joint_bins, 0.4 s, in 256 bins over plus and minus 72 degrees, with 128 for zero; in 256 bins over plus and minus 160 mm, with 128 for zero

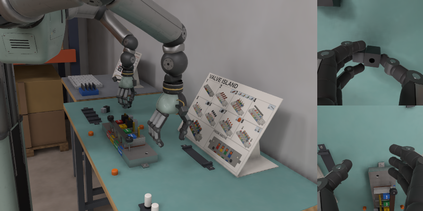R joints 107 46 -126 102 -65 7 -54, 522 -292 156, 0 0 -100, -95 -32 0, 64, tips 0 -41 145, 23 40 146, 0 40 147, -23 40 146. L joints 90 68 -123 116 -60 -14 6, 384 362 52, 0 0 -100, 63 78 0, 41, tips 0 24 143, 23 -16 144, 0 -35 147, -23 -16 144. Torso joints 870. Base. Camera 399 -1098 534, 10 94 -32, 100 -9 4

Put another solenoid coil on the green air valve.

128 128 128 128 128 128 128 130 128 128 128 128 128 128 128 128 128 128 128 128 136 109 129 138 121 131 90 55 128 137 131 128 122 129 128 123 130 128 123 129 128 128 128 128
